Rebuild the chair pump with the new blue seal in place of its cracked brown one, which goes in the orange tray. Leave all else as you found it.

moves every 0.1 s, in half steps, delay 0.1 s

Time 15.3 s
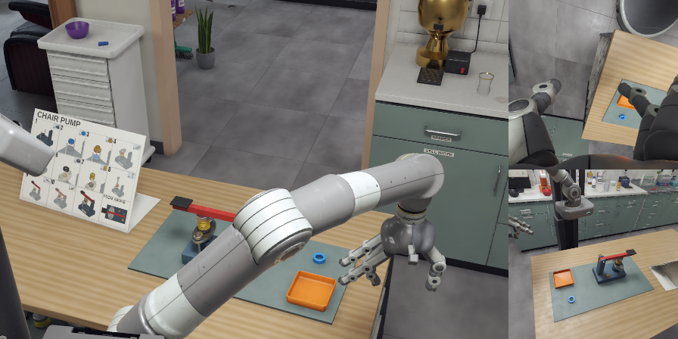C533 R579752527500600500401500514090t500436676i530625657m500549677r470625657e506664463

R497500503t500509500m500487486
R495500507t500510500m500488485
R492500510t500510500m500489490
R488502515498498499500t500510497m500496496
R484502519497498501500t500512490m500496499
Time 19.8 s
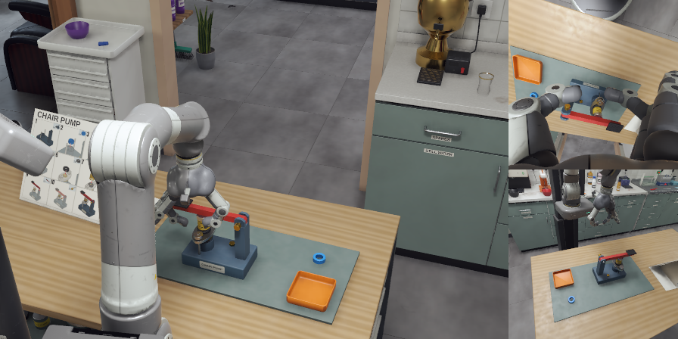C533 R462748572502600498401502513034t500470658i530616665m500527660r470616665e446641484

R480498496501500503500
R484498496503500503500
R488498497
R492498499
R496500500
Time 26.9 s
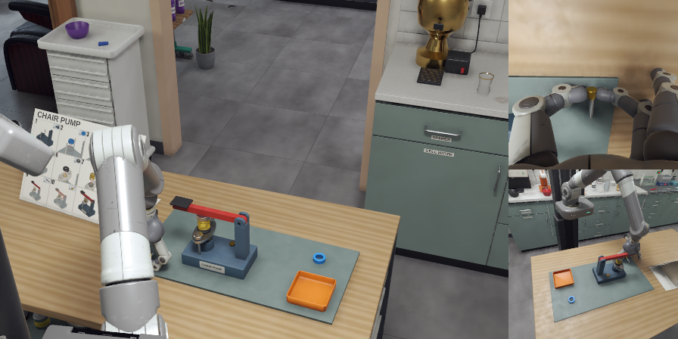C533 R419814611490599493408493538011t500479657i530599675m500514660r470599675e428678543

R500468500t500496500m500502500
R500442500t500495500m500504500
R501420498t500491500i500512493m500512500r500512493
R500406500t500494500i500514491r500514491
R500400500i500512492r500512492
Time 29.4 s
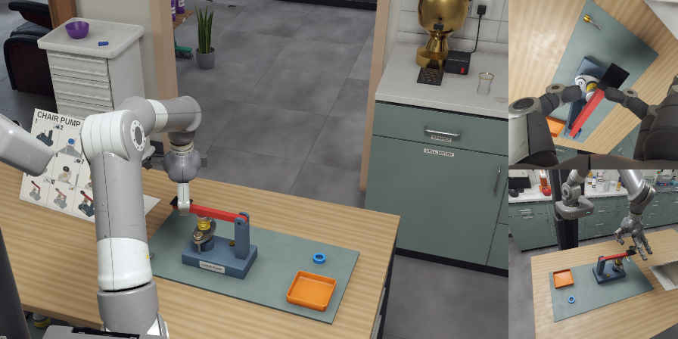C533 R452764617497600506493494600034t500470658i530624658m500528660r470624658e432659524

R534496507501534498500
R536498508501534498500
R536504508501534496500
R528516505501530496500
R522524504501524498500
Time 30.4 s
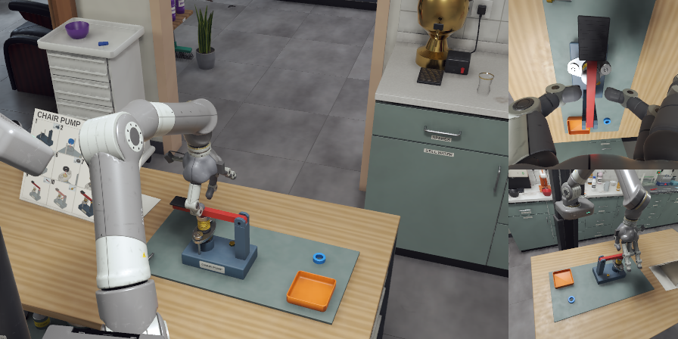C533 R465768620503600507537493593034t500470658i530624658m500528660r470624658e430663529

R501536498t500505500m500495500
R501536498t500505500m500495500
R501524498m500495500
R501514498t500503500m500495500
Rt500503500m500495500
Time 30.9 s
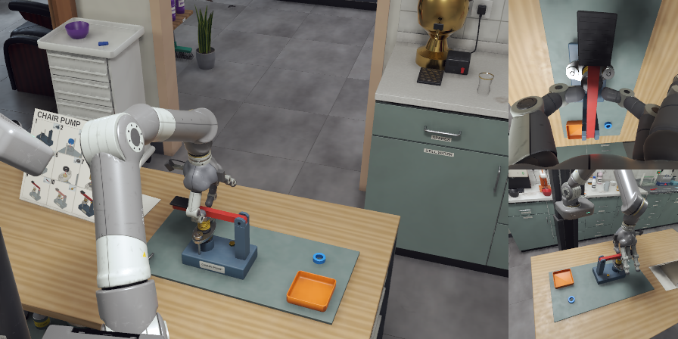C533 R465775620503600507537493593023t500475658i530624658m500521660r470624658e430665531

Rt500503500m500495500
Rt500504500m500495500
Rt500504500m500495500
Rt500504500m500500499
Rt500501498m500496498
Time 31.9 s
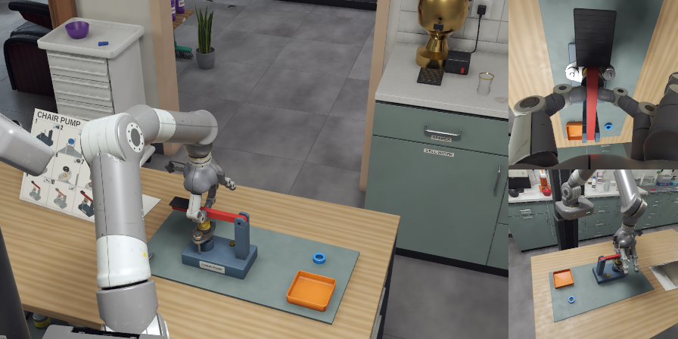C533 R465775620503600507537493593010t500480657i530618663m500513659r470618663e430665531

R504454495i500492505r500492505
R512440485i500492505r500492505
R531452459502502501500i500492505r500492505
R553476431i500492505r500492505
R564490420502502501500
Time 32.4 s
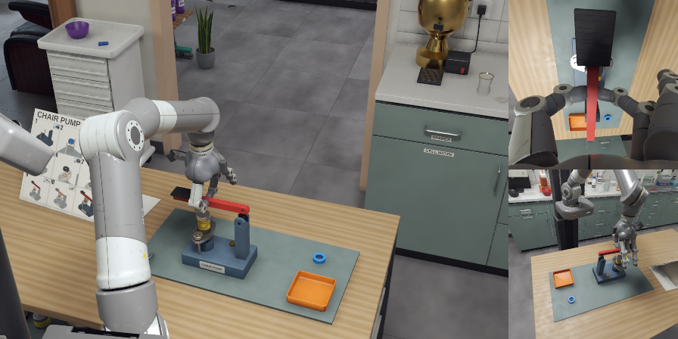C533 R469764614503600508538491592010t500480658i530605671m500513660r470605671e433657522

R564496420
R562498419500502500500
R562500419500502500500e519476458
R562506419
R558518424500502500500
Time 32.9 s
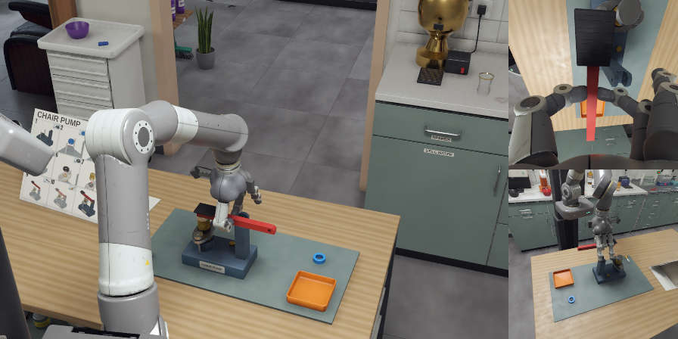C533 R486763593503599510539490592010t500480658i530601674m500513660r470601674e438650511

R548544437
R535570454500502500500
R518590475
R507598492
R501600498
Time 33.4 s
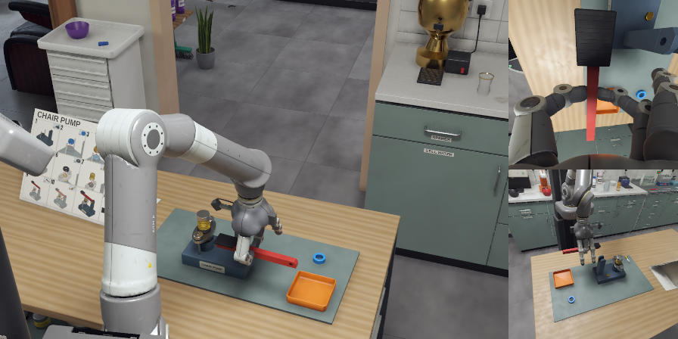C533 R497779578502599510540490591010t500480658i530601674m500513660r470601674e444651511

R498598499
R498594499
R500584500e521540551
R499562502e515532538
R497540501
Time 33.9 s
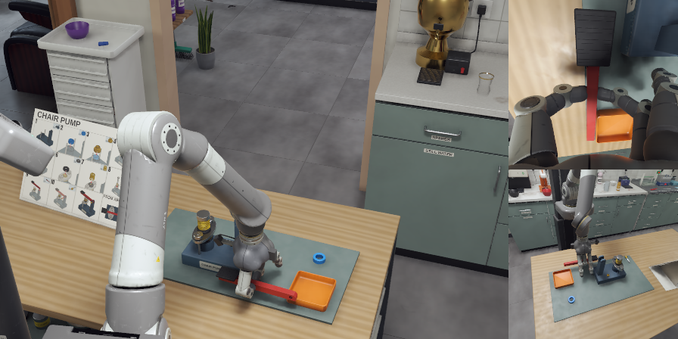C533 R497808578502600509540491591010t500480658i530601674m500513660r470601674e450663530

R498526499
R500518500
R500510500
hold
hold
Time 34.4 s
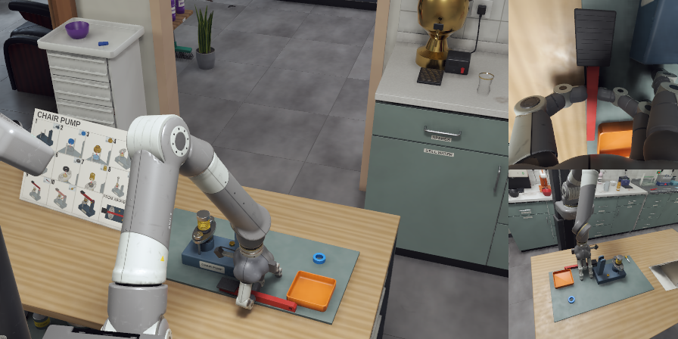C533 R497814578503599510540490591010t500481658i530601674m500514660r470601674e452665532

hold
Rt500509495m500486492
R500496500t500503499m500495498
R500494500t500499500m500501500
R500490500t500498500m500502500
R500468500t500497499m500502499
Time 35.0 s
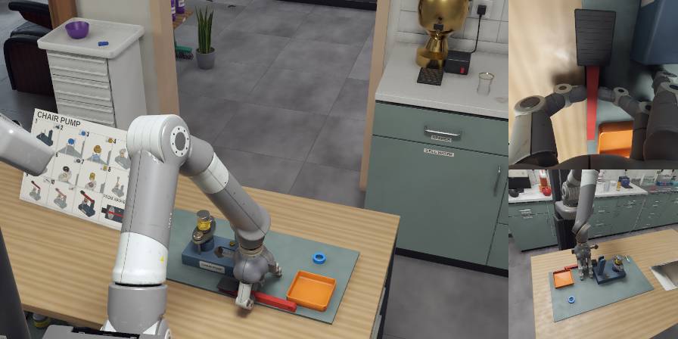C533 R497813578503599510540490591013t500479658i530601674m500516661r470601674e452665531

R500444500t500496499m500503499
R498420499t500489500i500512493m500513500r500512493
R498406499t500485502i500514491m500517500r500514491
R500400500t500489500i500512492r500512492
R500398500i500506496r500509493
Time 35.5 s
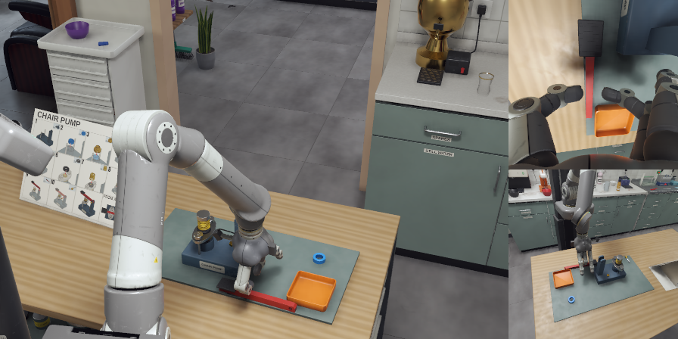C533 R497796578503599511540489591033t500470658i530610669m500526660r470610669e447657522

R500398500i500513489r500510492
R499402504497496501500i500511491r500509492
R490414515497484501500i500508493
R482432525496474499500r500503497
R475456531496468499500i500501499
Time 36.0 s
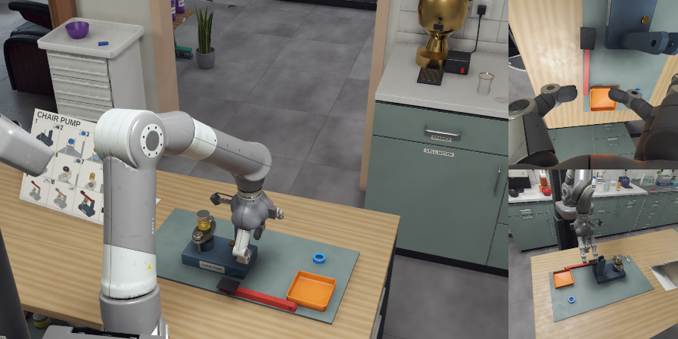C533 R496769579502599511535489593047t500464657i530624658m500534660r470623659e444648506

R473478535498466499500i500503497r500501499
R473494535498464499500
R474500533496464499500e491512522
R472504532496466499500e492512525
R474506533498466499500e497510523
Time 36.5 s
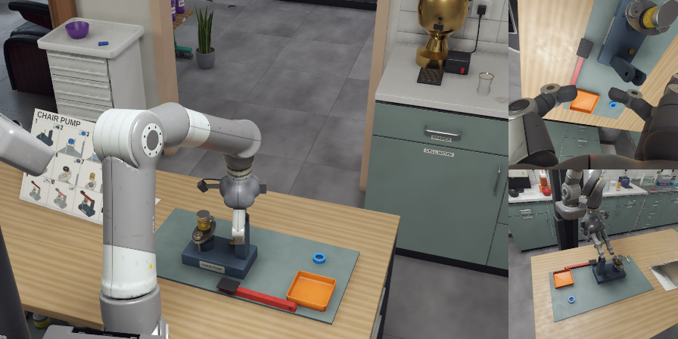C533 R489763588500600508503492600047t500464658i530622659m500534660r470624657e443649508

R475506531498466499500e497510523
R474508533498464499500
R474508533498464499500
R474508533498466499500
R474506533500466500500
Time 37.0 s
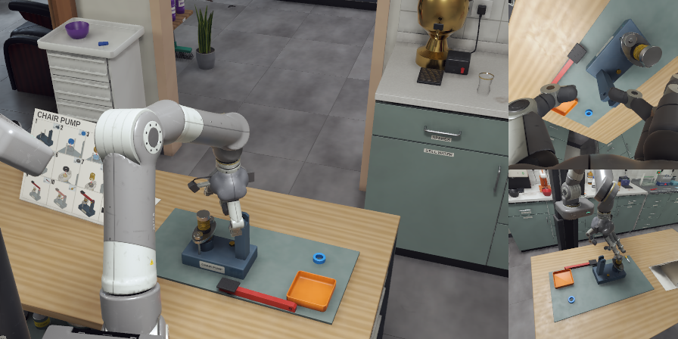C533 R481765598499600505466495594047t500464658i530622659m500534660r470624657e442653516

R472506532501466498500
R472506532499466497500
R472508532498466499500
R474508533498466499500
R475508531498466499500
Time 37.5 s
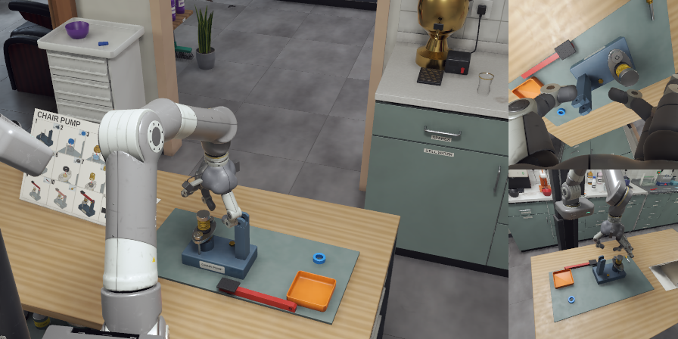C533 R473767607499600503436497577047t500464658i530622659m500534660r470624657e442657522

R474506533498466499500
R474508533498466499500
R474510533498464499500
R474514533501466498500
R476518529501470498500
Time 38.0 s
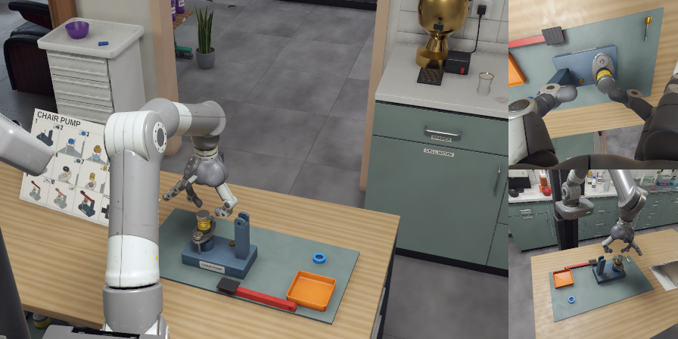C533 R466769617499600501414499551047t500464658i530622659m500534660r470624657e442662529

R478522523498474499500
R488514515500484500500
hold
hold
R501498498500500500500
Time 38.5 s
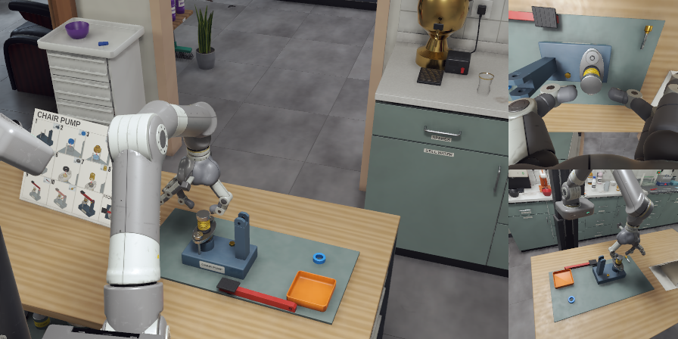C533 R462773621500600500407500537047t500464658i530622659m500534660r470624657e442665532

hold
R501510503
R502526501
R500538500
R500542500e494514515
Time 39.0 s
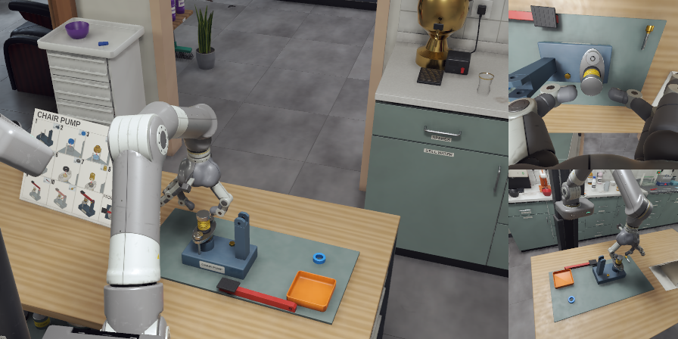C533 R462776621500600500407500537047t500464658i530622659m500534660r470624657e442666533

R500536500
R501526498
R501514498
R500504500
hold
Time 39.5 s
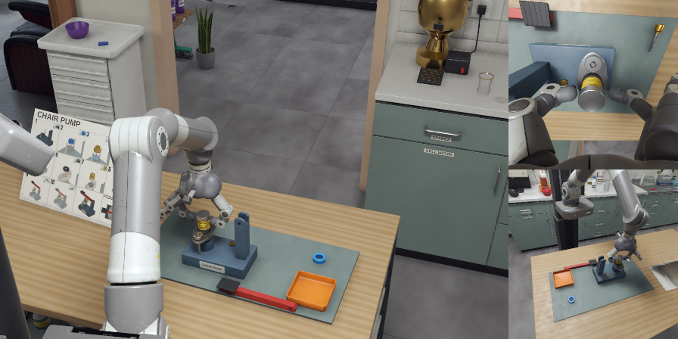C533 R462784621500600500407500537047t500464658i530622659m500534660r470624657e441669536

hold
hold
Rt500504500i500502498m500495500
hold
Rm500495500
Rt500506500i500503497m500495500
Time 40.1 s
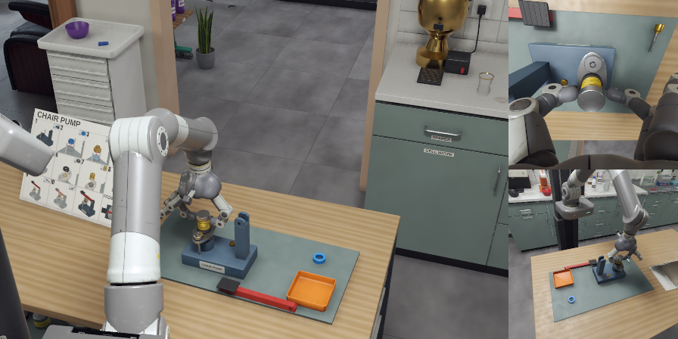C533 R462784621500600500407500537039t500467658i530621660m500529660r470624657e441668536

Rm500495500
Rt500505500m500495500
Rt500498500m500495500
Rt500500499m500497499r500500501
Rt500504498i500501499m500493497r500496504
Rt500509496i500497503m500488494r500493506
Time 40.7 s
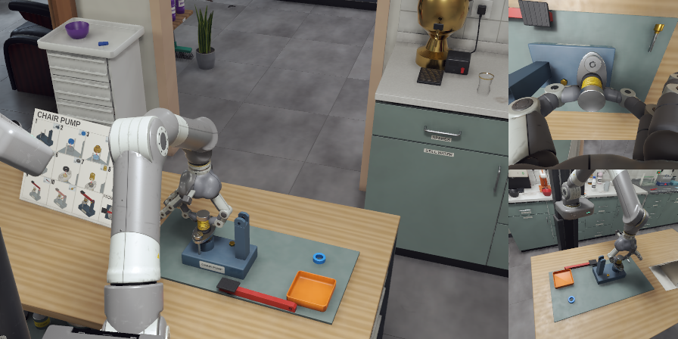C533 R462784621500600500407500537031t500469658i530620661m500524660r470625657e441668536

Ri500493505m500488494r500493506
Rt500510497i500493506m500486494r500492506
R500494500i500492505r500492506
R500482500i500492505r500492506
R500464500i500492505r500492505
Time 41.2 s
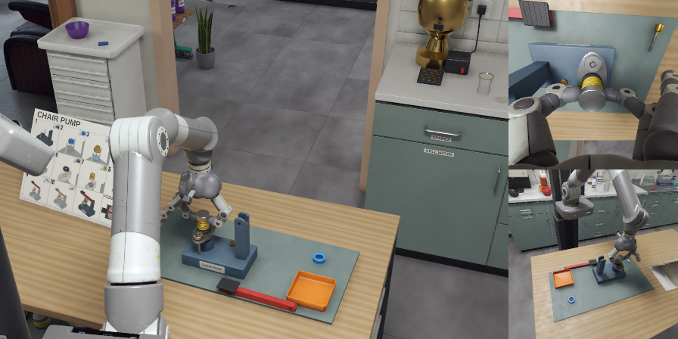C533 R462783621500600500407500537028t500472658i530609669m500524660r470612667e441668536

R500444500i500492505m500485493r500492505
R500430500i500492504r500492505
R501424503r500492504
R515438523i500496502
R536466555i500495502r500496502
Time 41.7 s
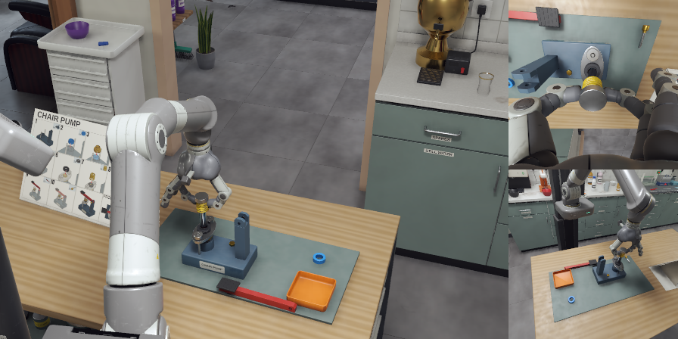C533 R463767622500600501407500537028t500472658i530599674m500524660r470601674e442664531

R550496580500500500500r500495502
R552518585
R545538576
R540560563
R527580545
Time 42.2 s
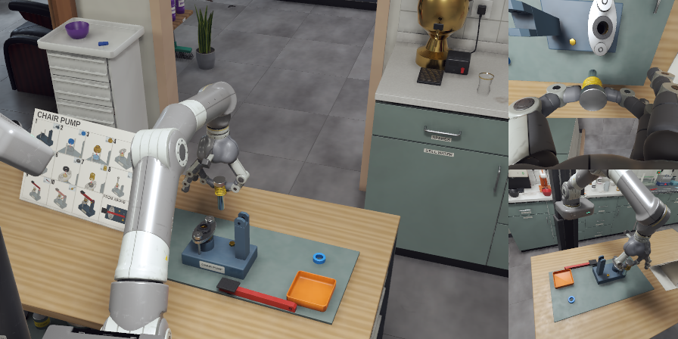C533 R475771642500600500407500537028t500472658i530595676m500524660r470595676e449681546

R515592523
R503588508e497534518
R502576501
R500556500503500499500
R500534500
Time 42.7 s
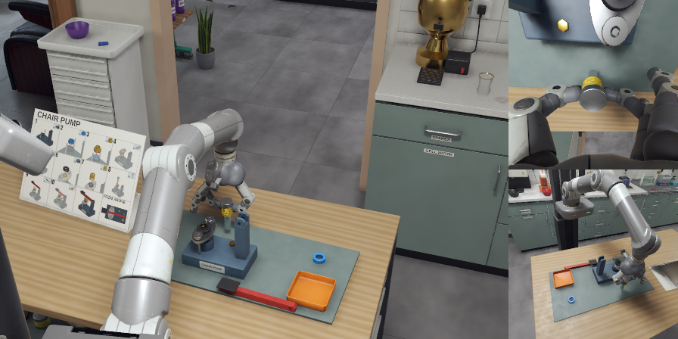C533 R478794647500600500407500537028t500472658i530595676m500523660r470595676e452697555

R498528499
R498536499
R501548498
R501554498
R501546498
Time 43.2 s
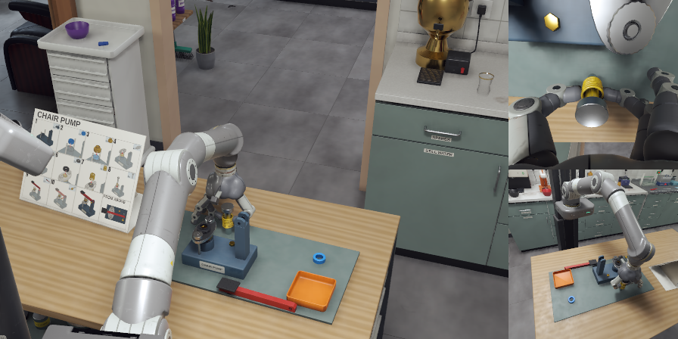C533 R478807647500600501407500537028t500472658i530595676m500523660r470595676e453702557

R500532500
R500518500
R500506500
hold
hold
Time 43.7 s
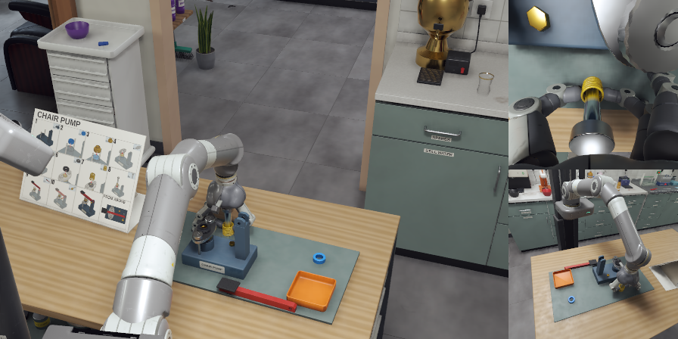C533 R478811647500600501407499537028t500472658i530595676m500523660r470595676e453705558

R500500500t500504498m500492497
R500498500t500500501m500499500
Rt500498500m500501500
R500492500t500497500m500502500
R500468500t500496499m500503499
R500440500t500492500i500509496m500509499r500509496
R501420498t500494500i500517491r500517491
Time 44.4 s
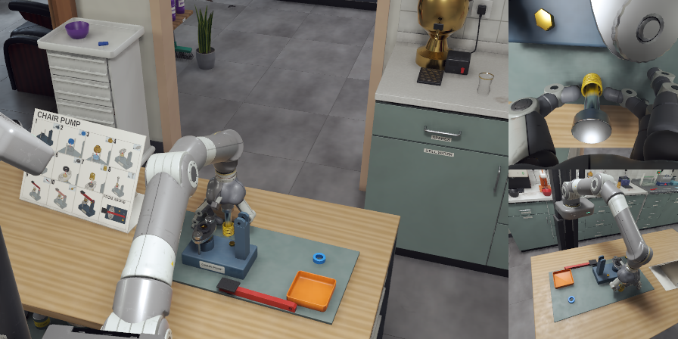C533 R478804647500600501407500537038t500467658i530596675m500528660r470597675e453701557

R501410498t500497500i500517490m500506500r500517490
R495410491i500516489r500516489
R485420477i500514489r500514489
R470444451i500511492r500511492
R455468429i500507495r500507495e462418449
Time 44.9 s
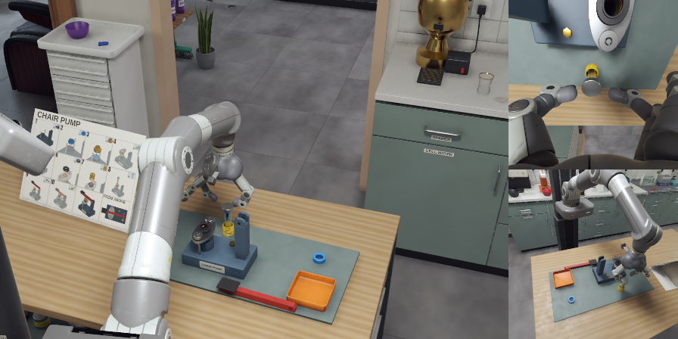C533 R475782641500600502407500537047t500463658i530622659m500534660r470621660e450685549

R449484417497500501500e460422443
R450494416i500501499
R461508431r500500499
R472520452
R484518476r500503497
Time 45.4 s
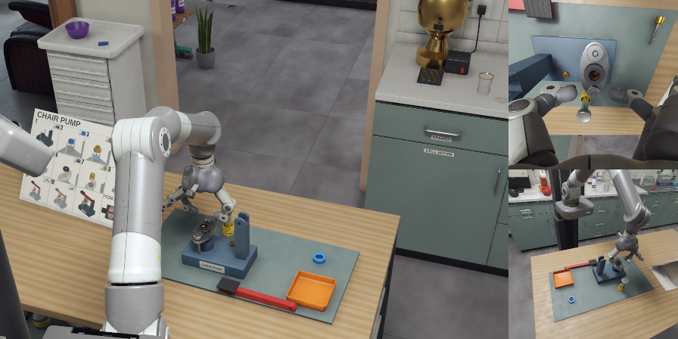C533 R463782622500600501407500537047t500463658i530625657m500534660r470621660e442668536

hold
Rr500505496
Rr500505496
R500502500t500503500m500497500r500502498
R500512500t500504500m500495500
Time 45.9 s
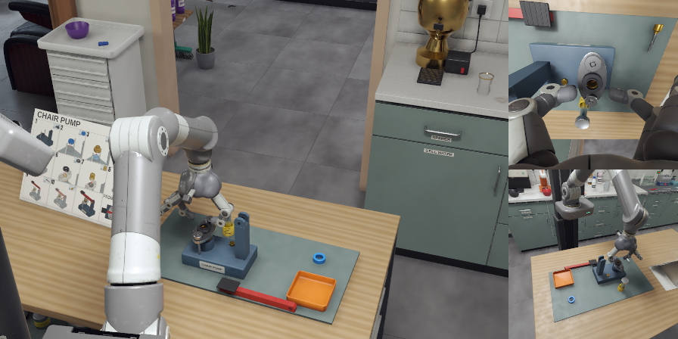C533 R462783621500600501407500537046t500464658i530625657m500534660r470624657e442668535

R500526500
R502526501t500506500m500495500r500502498
R502518501t500506500m500495500
R500508500m500495500
Rt500503500m500495500
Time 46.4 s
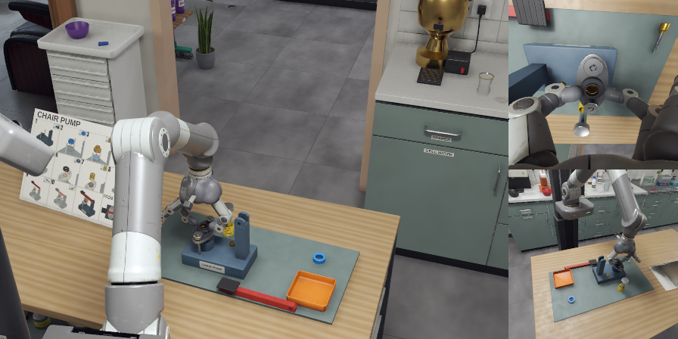C533 R462788621500600500407500537033t500470658i530625657m500527660r470622660e442670537

Rt500498500m500495500
Rt500499499i500499501m500498499
R500502500t500502498i500495504m500496498r500499500
Rt500504498i500493506r500495504
Rt500505499i500493506m500495498r500492506
Ri500492506r500494505
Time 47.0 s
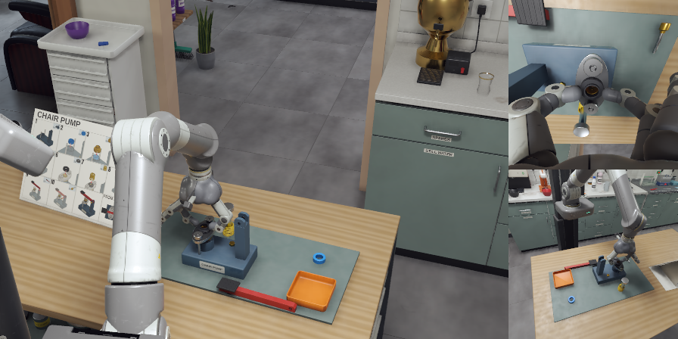C533 R462789621500600501407500537031t500470658i530619662m500524660r470614666e442670537

R500492500i500492506m500494498r500496503
R500484500i500492506r500498501
R496470511i500492505
R488460525i500492505
R475474552i500494504r500496502
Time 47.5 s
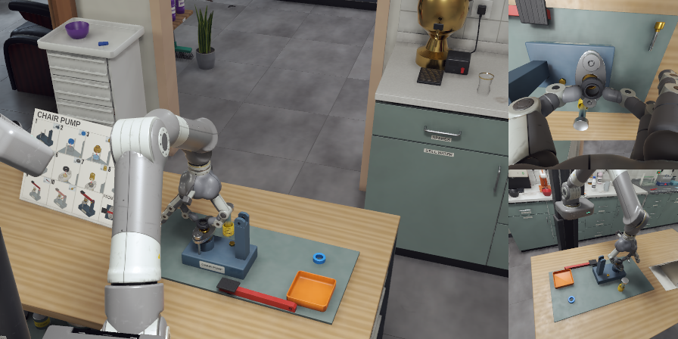C533 R462784623500600501407500537030t500470658i530607670m500524660r470608670e442669537

R465498577i500493504r500495503
R461518588i500496502r500494503
R461528588i500498501r500495503
R465540579i500498501r500496502
R468556569r500496502
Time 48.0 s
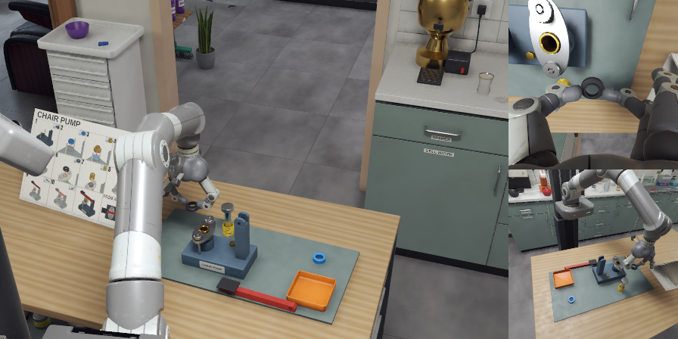C533 R451787646500600500407500537030t500471658i530601674m500524660r470601674e439690552

R478576551
R488588532
R490582515i500499500r500498501
R484566507
R471544503i500498500
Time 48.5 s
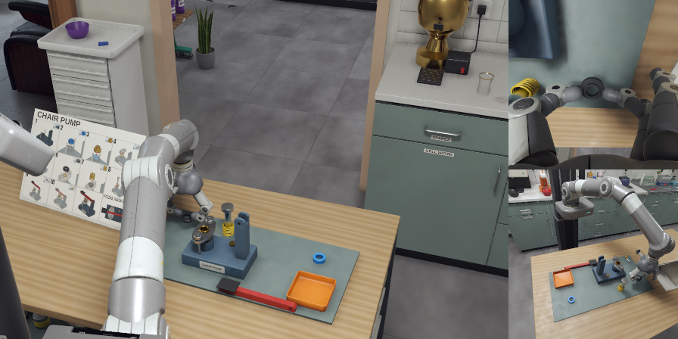C533 R446806654500600500407500537030t500471658i530598675m500524660r470598675e439707560

R464524505i500497501r500499500e475516503
R473516504
R488516502i500498501r500498500
R500512500
hold
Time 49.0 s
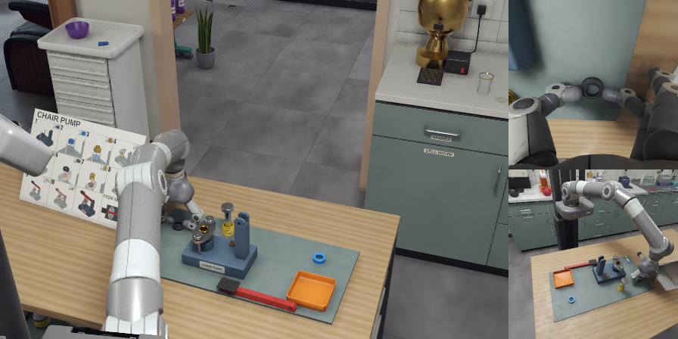C533 R440813655500600500407500537030t500471658i530595676m500524660r470595676e435712561

hold
R500500500t500502499m500496499
R502498501t500501500m500499500
R502496501t500499500m500501500
R504496501t500497500m500503500
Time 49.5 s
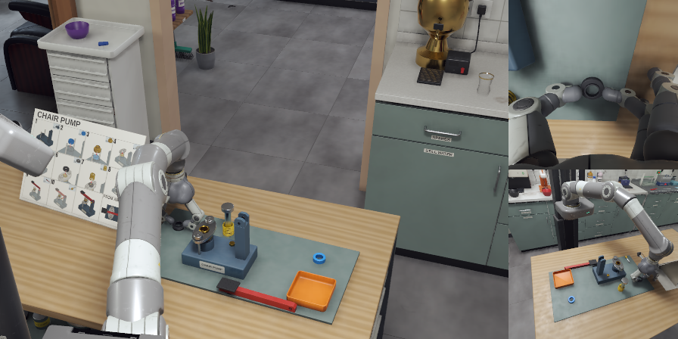C533 R440813655500600500407500537031t500470658i530595676m500525660r470595676e435712561

R513494516t500495500m500505500
R524494531i500513494m500506500r500512494
R527496534i500517491r500520489
R521498528t500499500i500520487
R515496521i500517488r500515490
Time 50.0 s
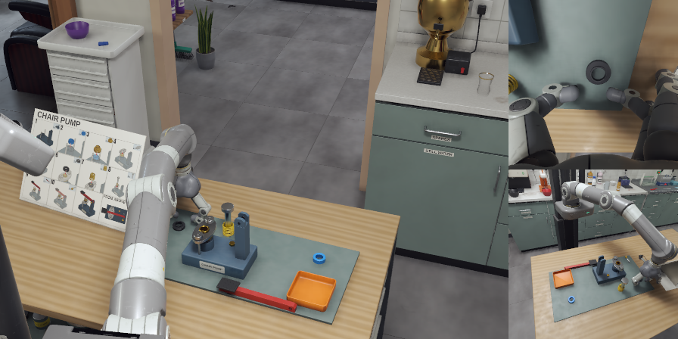C533 R445811661500600500407500537042t500466658i530611668m500531660r470611667e441726564

R510498513i500513490r500512491
Rr500509493
R502500501i500504497r500505495
Rr500503498
hold
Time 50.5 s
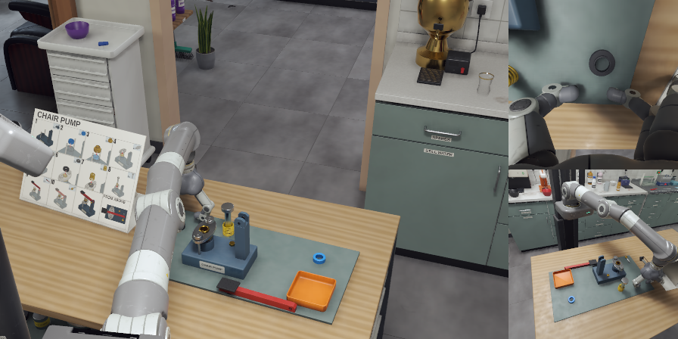C533 R447811663500600500407500537042t500466658i530624658m500531660r470623658e443734564

Ri500501499
R500496500i500502498
R498476499
R500450500
R502436494500502500500i500503497
